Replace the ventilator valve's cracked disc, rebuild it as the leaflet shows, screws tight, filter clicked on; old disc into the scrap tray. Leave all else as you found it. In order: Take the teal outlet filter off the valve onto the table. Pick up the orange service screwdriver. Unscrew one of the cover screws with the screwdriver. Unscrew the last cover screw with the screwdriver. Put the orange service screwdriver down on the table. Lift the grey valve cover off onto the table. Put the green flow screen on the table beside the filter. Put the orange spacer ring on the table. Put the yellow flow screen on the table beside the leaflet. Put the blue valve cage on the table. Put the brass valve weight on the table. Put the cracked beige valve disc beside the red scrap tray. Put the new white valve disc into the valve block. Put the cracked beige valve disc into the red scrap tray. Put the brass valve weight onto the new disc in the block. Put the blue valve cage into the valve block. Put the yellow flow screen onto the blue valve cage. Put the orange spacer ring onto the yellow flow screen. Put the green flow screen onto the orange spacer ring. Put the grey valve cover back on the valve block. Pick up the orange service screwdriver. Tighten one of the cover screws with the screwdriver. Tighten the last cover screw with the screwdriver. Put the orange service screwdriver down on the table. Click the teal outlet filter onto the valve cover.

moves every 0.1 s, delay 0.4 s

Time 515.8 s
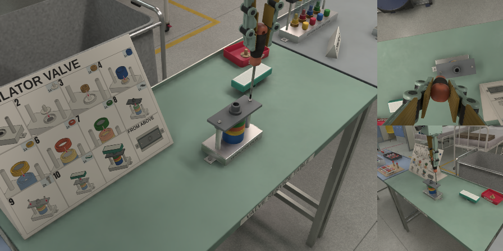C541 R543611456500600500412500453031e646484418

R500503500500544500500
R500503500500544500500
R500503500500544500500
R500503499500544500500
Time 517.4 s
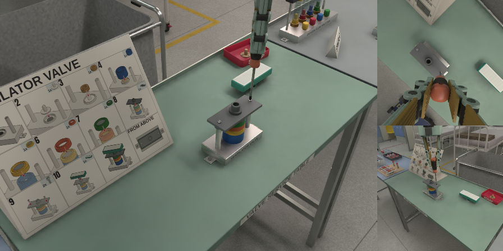C541 R543611455500600500531500595031e646484418

R500503500500544500500
R499503501500544500500
R500503501500544500500
R499503501500544499500
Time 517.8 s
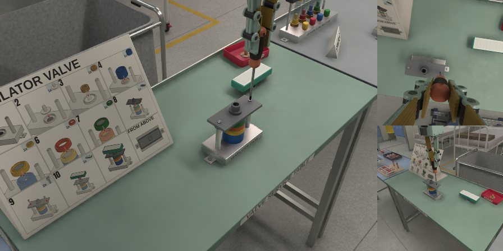C541 R542611455500600500580500560031e647484418

R500503500500544500500
R500503500500544500500
R500503501500544500500
R499503501500544499500
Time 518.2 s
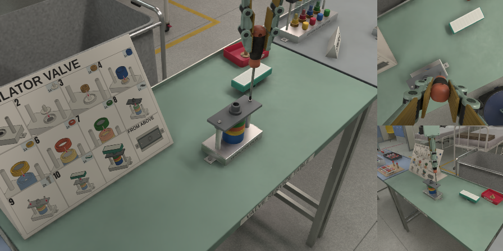C541 R542611455500600500600500502031e646484418

R500503501500544499500
R500503500500544500500
R501503501500544500500
R500503501500533500500
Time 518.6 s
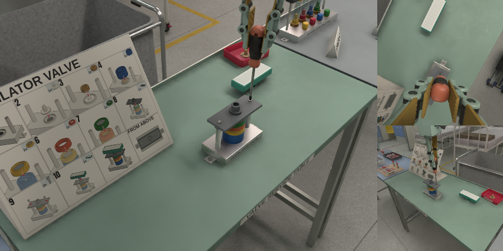C541 R542611455500600500582500443031e646484418

R500503500500517500500
R500503500500505500500
hold
hold
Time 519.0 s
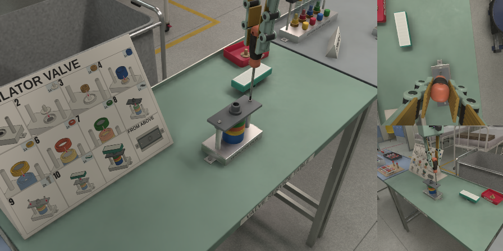C541 R542611455500600500539500408031e646484418

R500500500
R500496500
R500494500500490500500
R500495500500473500500
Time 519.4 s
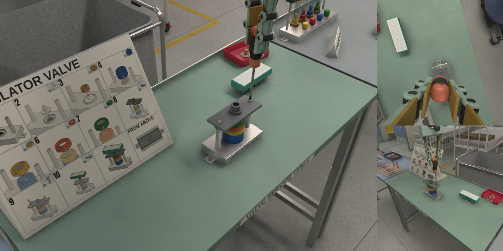C541 R542611455500600500535500406031e646484418

R500499500500460500500
R500500500500457500500
R500500500500457500500
R500499500500457500500
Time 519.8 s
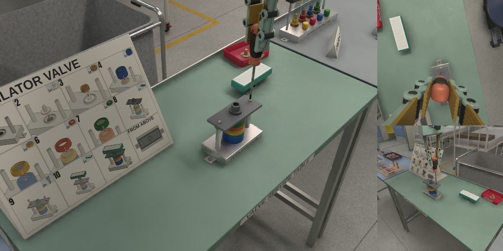C541 R542609455500600500550500414031e647484418

R500500500500457500500
R500500500500457500500
R500500500500457500500
R500500500500457500500
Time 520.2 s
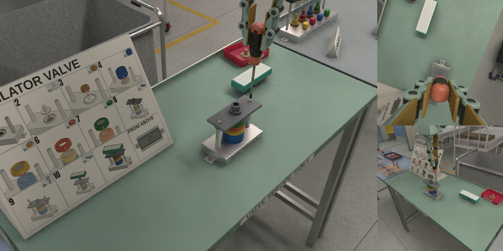C541 R542610455500600500591500459031e647484418

R500500500500457500500
R501500500501457500500
R501500500501457500500
R500499500500457500500
